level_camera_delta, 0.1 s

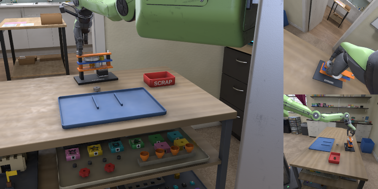R -254 256 1171, -3 99 -13, -29 11 95, 19, tips 14 23 124, 15 70 125, 7 44 64, -10 42 57. Base. Camera 1245, 0 36 93, 100 1 0

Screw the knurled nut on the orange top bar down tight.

R500500498513450477501t500499500i500501500m499500506r500499506 B500500500
